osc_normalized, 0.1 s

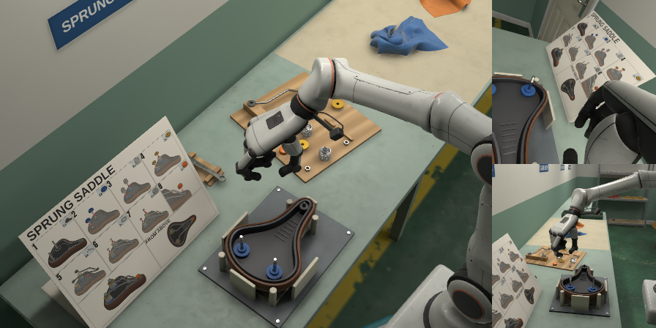R 577 89 146, -6 3 -100, 57 82 0, 23, tips 23 35 155, 24 98 156, 9 62 105, -14 57 94, -30 56 84. Base. Camera 9 748 1256, 44 -45 -77, -72 -70 -1

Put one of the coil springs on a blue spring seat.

[0.026, -0.072, -0.013, -0.004, -0.001, -0.112, 0.66, 0.000, 0.000, 0.000, 0.000, 0.000, 0.000, 0.000, 0.000, 0.000, 0.000, 0.000, 0.000, 0.000, 0.000, 0.000, 0.000, 0.000, 0.000]
